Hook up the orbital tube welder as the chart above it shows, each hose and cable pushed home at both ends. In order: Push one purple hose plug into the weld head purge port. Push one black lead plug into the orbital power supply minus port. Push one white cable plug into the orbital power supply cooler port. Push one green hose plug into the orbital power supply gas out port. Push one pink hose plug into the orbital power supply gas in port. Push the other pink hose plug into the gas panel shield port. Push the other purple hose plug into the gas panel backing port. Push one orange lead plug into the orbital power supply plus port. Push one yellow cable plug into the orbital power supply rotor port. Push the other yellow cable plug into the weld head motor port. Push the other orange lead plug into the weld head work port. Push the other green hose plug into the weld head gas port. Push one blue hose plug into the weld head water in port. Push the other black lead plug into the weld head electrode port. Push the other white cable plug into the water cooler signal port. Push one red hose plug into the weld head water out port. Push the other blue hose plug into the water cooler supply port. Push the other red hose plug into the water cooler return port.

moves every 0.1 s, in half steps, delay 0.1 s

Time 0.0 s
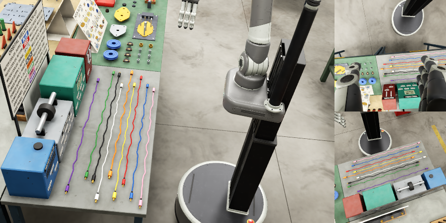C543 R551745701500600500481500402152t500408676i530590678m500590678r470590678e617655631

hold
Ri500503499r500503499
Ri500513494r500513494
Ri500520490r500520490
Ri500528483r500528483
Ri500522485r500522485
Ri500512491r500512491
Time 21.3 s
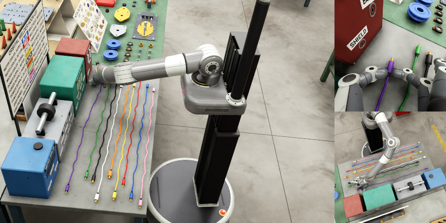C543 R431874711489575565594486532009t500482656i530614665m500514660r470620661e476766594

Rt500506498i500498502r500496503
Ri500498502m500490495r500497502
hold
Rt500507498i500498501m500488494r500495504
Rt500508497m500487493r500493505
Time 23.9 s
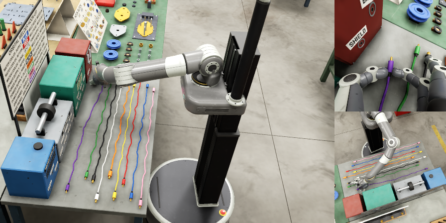C543 R432874711490575566593484532008t500483657i530597675m500514661r470614665e476767593

Ri500516491m500473481r500514489
Ri500516490
Ri500515489r500507493
Ri500513489r500501498
Ri500510492r500499500
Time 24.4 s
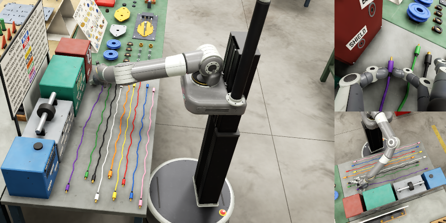C543 R431874711489575566594486532008t500483657i530618662m500514661r470628654e476767594

Ri500506495r500499501
hold
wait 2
R500494500
R502472498
R506438494502496500500
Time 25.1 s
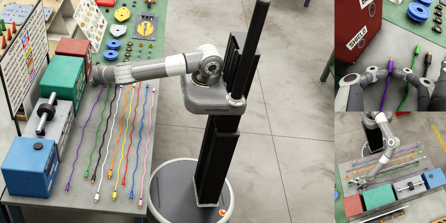C543 R432874711489575565594486532007t500483657i530626656m500514661r470626655e476766594

R510412486504492500500
R512410480510490502500
R516420476514486504500
R522426470518484504500
R524424464522482506500e520394500
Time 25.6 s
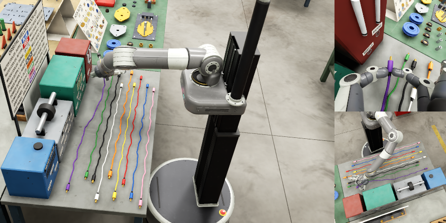C543 R434853707482570569591485539007t500483657i530626656m500514661r470626655e476738592

R526428452524478508500e524416484
R526432438526476510500e526436468
R526438430526474512500e526456454
R528444422522472512500e526470444
R528452414518472512500
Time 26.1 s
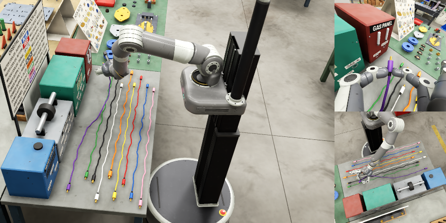C543 R440833693460551577582482554007t500483657i530626656m500514661r470626655e482715587

R526462406516470510500
R522474402510468508500
R518486398504468504500
R514496398500468498500
R506508396494466492500
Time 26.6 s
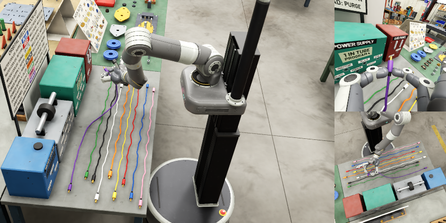C543 R447823666436539566564480574007t500483657i530626656m500514661r470626655e490709572

R500520400490468488500
R494530408488470484500e518476492
R488538414486472478500e516476502
R484546420486472476500
R478550428486474474500
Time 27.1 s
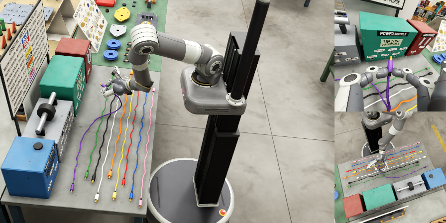C543 R446829638426553541537481591007t500483657i530626656m500514661r470626655e496702568

R470556434488476472500
R466562440490476472500
R458570444490476474500e476518526
R450576452492480478500
R442580462496488488500
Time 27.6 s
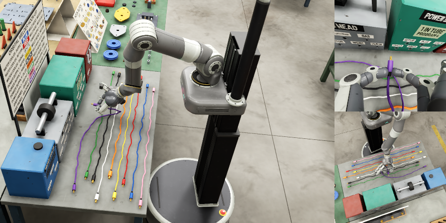C543 R437846619434573518511485598007t500483657i530626656m500514661r470626655e493702574

R440578470
R440570482
R448554492e478560498
R462534498e488540496
R476516500500500500500
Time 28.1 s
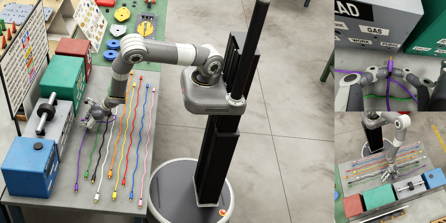C543 R421866612438577514505486599007t500483657i530626656m500514661r470626655e485720574

R490504500
hold
hold
hold
hold
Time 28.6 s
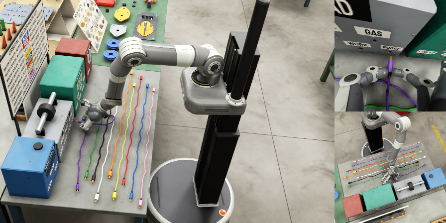C543 R418868612438577514505486599007t500483657i530626656m500514661r470626655e484723574

hold
hold
hold
R494498500500498500500
R488494498
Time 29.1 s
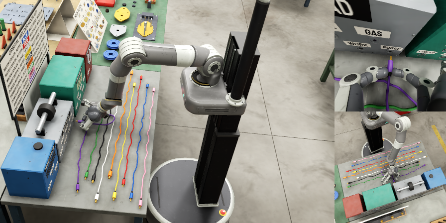C543 R418868612438577514505486599007t500483657i530626656m500514661r470626655e484723574

R486494498500498500500
R488498500
R488500502500498500500
R488498502
R488498500
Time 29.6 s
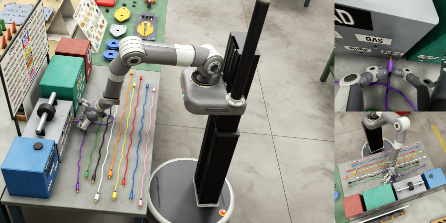C543 R415867612438577513503486599007t500483657i530626656m500514661r470626655e484722575

R488498500
R486500500
R486500500
hold
R492498498
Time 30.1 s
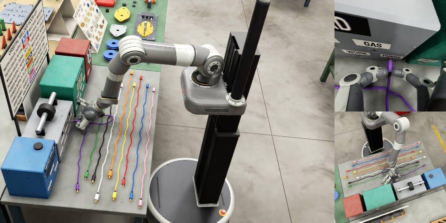C543 R413867612438577513503486599007t500483657i530626656m500513661r470626655e483722576

hold
hold
Rt500508496m500485492
R496498498t500501500m500499500
R500500500500500502500t500498500m500501500
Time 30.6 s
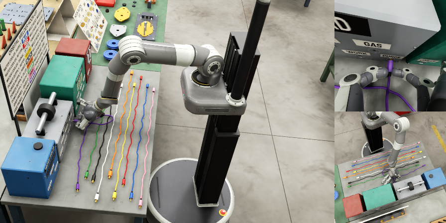C543 R413867612438577513503486599007t500483658i530626656m500513661r470626655e483722576

R504502500500502502500t500497500m500503500
R512504500500504502500t500496500m500504500
R518504500500504504500t500498500
R518504500500504504500i500499501r500499501
R514504502t500501500m500501499
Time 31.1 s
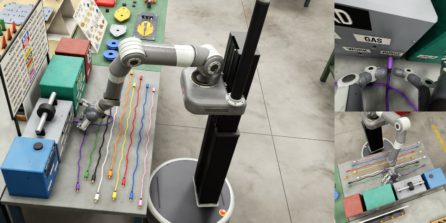C543 R415868612436576514506486599014t500480658i530626656m500517661r470626655e484723574

R508504500502502502500
R504502500r500499501
hold
hold
Rt500504500m500496500
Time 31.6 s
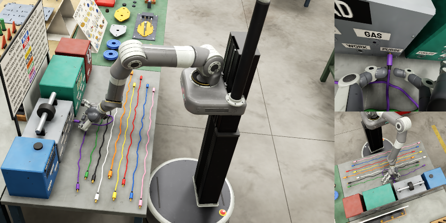C543 R417868612435575516507486599014t500480658i530625656m500518660r470625656e484724572

Rt500505500m500495500
hold
Rt500504500m500495500
Rt500504500m500495500
Rt500504500m500495500
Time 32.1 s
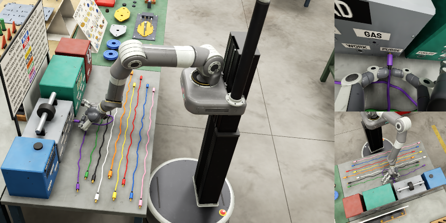C543 R417868612435575516507486599003t500485658i530625657m500512660r470625656e484725572

Rt500501500m500495500
Rt500503498i500499501m500494497r500499501
Rt500510493i500493506m500484489r500497503
Rt500517489m500475482r500494505
Rt500518487i500492506m500472479r500492506
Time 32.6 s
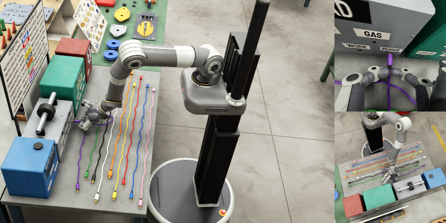C543 R417868612435575516507486599001t500486659i530622660m500510661r470623658e484724572

Ri500492506r500492506
R498498500i500492506r500492506
R494496500i500492505r500492505
R490496502t500518488i500492505r500492505
R484496502i500492505r500492505e498500504
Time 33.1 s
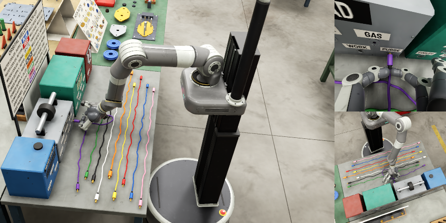C543 R417868612436575516507486599000t500486659i530609668m500510661r470611667e484724572

R478498502i500492505r500493504e498502502
R474498502i500492505r500493504e498504502
R470496500i500493504r500494504e498504504
R466496500e496504506
R470498502r500494503e496504506
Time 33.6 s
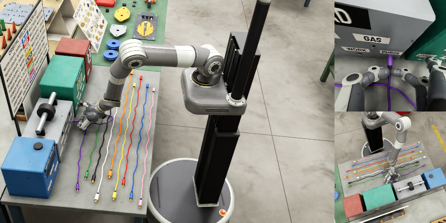C543 R415867612436575516507485599000t500487658i530598675m500510661r470601673e484724573

Re496506506
R470498502
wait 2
R472498502t500515489i500502499m500475482r500502500
R474498502t500503496i500513492m500490491r500512494
R480492502t500490499i500517490m500509498r500522487
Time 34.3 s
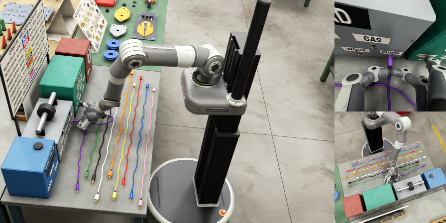C543 R415867612436575516507485599001t500486658i530598675m500510661r470597675e484724573

R492484502t500485502i500521485m500516500r500520487
R512464504t500484503i500516489m500520502r500517488e512462500
R530442510t500490502i500511491m500512502r500510492e518442506
R544440532t500496500m500504501r500506495e514438524
R554456558500502500500t500500499e506452536
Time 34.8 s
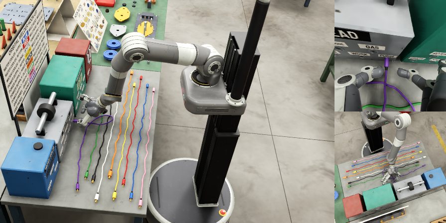C543 R417857614435575516507486599033t500471659i530623659m500527660r470623659e486716574

R552476576500512506500m500499500e498482526
R548490584502522514500i500501499e492512508
R544498586506526518500e486534498
R540504590508528520500e482546494
R538508592510528518500
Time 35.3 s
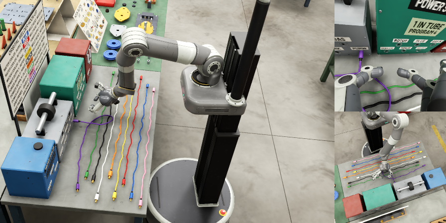C543 R431852636432567528525485596032t500471658i530624657m500527660r470624657e486713579

R538510594510528516500
R536510594508528512500
R534512594506528508500e482544520
R532512594504526506500e482538526
R532512592504526504500e484534534
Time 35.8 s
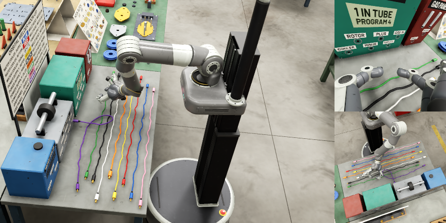C543 R441855663435557550550483585032t500471658i530625657m500527660r470624657e480726583

R530514594502526500500e486526540
R530516594498526498500e486514550
R528514594496526496500e488506558
R530516594494524494500e492502562
R528516594490524492500e494496568
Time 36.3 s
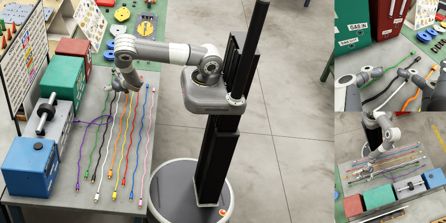C543 R449859690450558564569483570032t500471658i530625657m500527660r470624657e476732596

R526514594488526490500
R526516596484528490500
R526520592482528490500
R522516578484524492500
R516514560486520494500
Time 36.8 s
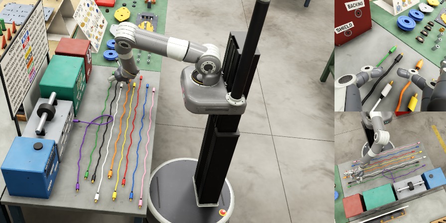C543 R457865716471570565584485553032t500471658i530625657m500527660r470624657e476731619

R508512538490514496500
R504510520494510498500
R502506506498504498500
hold
hold
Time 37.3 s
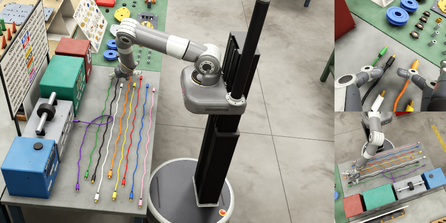C543 R459867723479575563588486545032t500471658i530625657m500527660r470624657e477731628

hold
R496508512500502500500t500504500m500496500
R494516524500504500500t500505500m500495500
R492524526500504500500m500495500
R492528522500504500500t500503500m500495500
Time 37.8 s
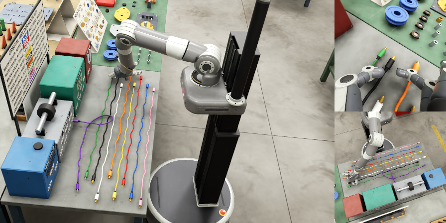C543 R458870726481575563589486544025t500475658i530625657m500523660r470624657e477734630

R494524514t500503500m500495500
R498518506t500503500m500495500
R502510502500502500500t500504500m500495500
Rt500504500m500495500
Rt500500499m500499500
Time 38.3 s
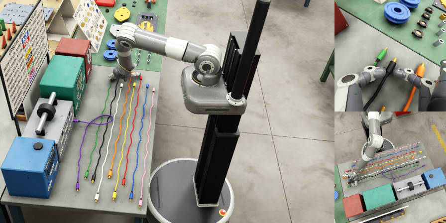C543 R457874729481575563590487542015t500478658i530625657m500517660r470624657e477739632

R504508504t500503498i500498502m500494497r500499501
Rt500504498i500495504r500497502
R504508502502500498500t500504499i500495505r500497503
Ri500495504r500497502
Rr500496503
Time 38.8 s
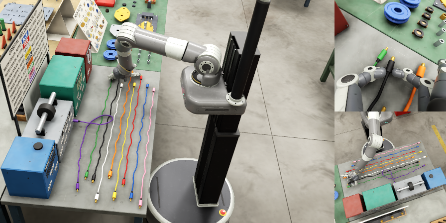C543 R457874729480575564590488542013t500478657i530621660m500514659r470622659e477739632

hold
Ri500499501r500497502
hold
hold
hold
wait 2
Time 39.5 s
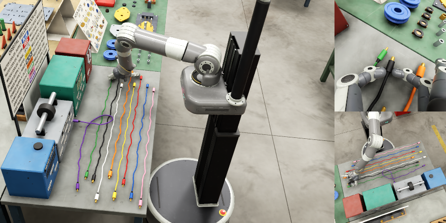C543 R457874729481575564590487542012t500478657i530617663m500514659r470619662e477739632

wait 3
Ri500500499m500497499
R504510504t500501500i500503497m500501500r500502499
Rt500499500i500507494m500506500r500505496
Rt500498501m500508501r500506496
Rt500498501i500505496m500507501
Rt500498501
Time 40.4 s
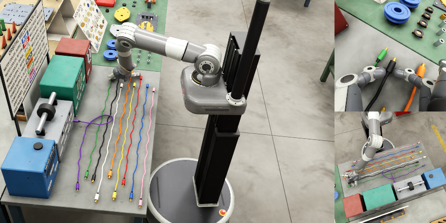C543 R457874729480575563590488542019t500477657i530623658m500520660r470624657e477739633

Rt500498501
hold
hold
Rt500506501m500495500
hold
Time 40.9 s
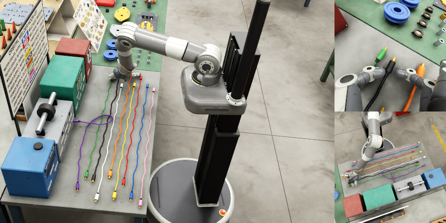C543 R457874729480575563590488543022t500476657i530624657m500522660r470624658e477739633

Rm500495500
Rt500505500m500495500
R506510504t500499500m500495500
Rt500503498i500498502m500495497r500499500
Rt500504498i500496504m500495497r500498501
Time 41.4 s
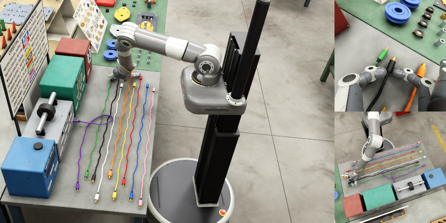C543 R457874729480575563590488543013t500479658i530624657m500516661r470624658e477738633

Ri500495505r500498501
Ri500496503m500496498
Ri500499501r500501499
Ri500499500
Ri500498501
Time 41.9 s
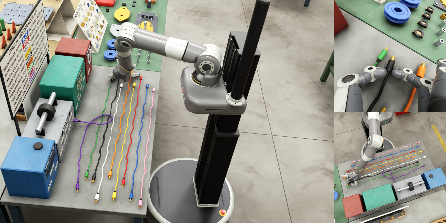C543 R457874729481575564590487542012t500479658i530620661m500514659r470619662e477739632

Ri500498501m500496498
Rt500505498i500498502m500495498r500501499
Rt500506498i500497502
Ri500497503m500494497r500500499
Rt500507498i500497502m500493497
Rt500507497i500497502m500492496r500499500
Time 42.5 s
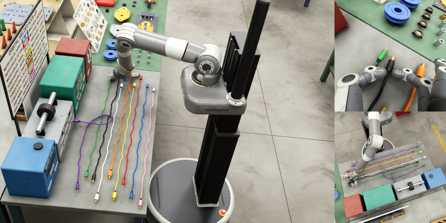C543 R457874729481575564590487542011t500479658i530616664m500514659r470618663e477739632

Rt500508497i500499500m500491496
Rt500509496i500498501m500491495
Rm500490495r500500501
Rt500510496i500497502m500489495
hold
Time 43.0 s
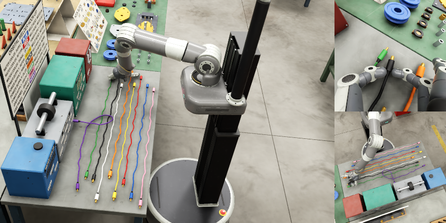C543 R457874729481575564590487542011t500479658i530612666m500513659r470618663e477739631

Rt500511495i500497502m500488493r500497502
Rm500487493r500495504
Rt500512494i500497502m500486492r500494505
hold
Rt500513494i500497502m500484491r500497502
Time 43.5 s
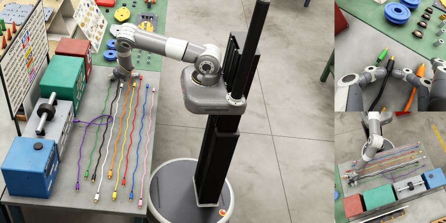C543 R457874729481575564590487542011t500479658i530609669m500514659r470617663e477739632

hold
Rt500514493i500497502m500483490r500497502
hold
Rt500515492i500497501m500482489r500497502
hold
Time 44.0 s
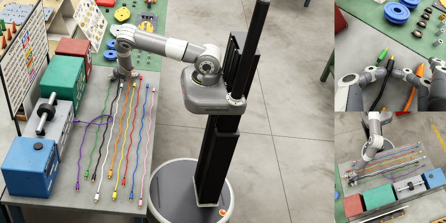C543 R457874729482575564590486542010t500480658i530605671m500513659r470615665e476739631

Ri500498501m500480488r500497502
Rt500516491i500498501r500497502
Rm500479487
hold
Rt500518490i500498502m500478486r500496503
hold
Ri500497502m500476485
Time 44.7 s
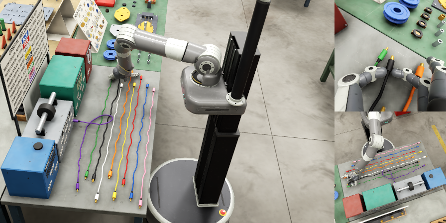C543 R457874729482575564590486542010t500480659i530601673m500513659r470614666e476740631

Rt500519489m500475484r500496503
hold
Rt500520488i500506497m500474483r500504497
Ri500516490r500510492
Ri500516490r500512489
Ri500515489r500512489
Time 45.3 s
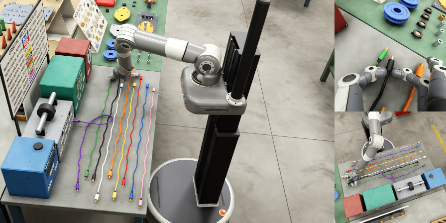C543 R457874729482575564590486542010t500480659i530605672m500513660r470617664e476740631

Ri500515488r500504497
Rr500500499
Rr500497503
Rr500495505
hold
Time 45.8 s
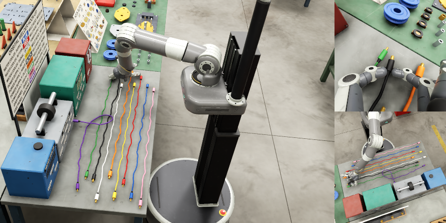C543 R457874729481574564590487542010t500480659i530625656m500513659r470623658e477739632

hold
R502496502
R502476500e500480488
R504440496e504448482
R504410488e510420478
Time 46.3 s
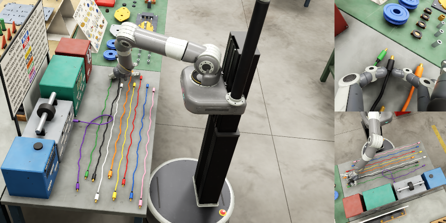C543 R457872729481575564590486542010t500481659i530626656m500514660r470619662e477737631

R502398482502496500500
R504398476504492500500
R506400464506486502500
R506404452510480504500
R506412442516476506500e524432442
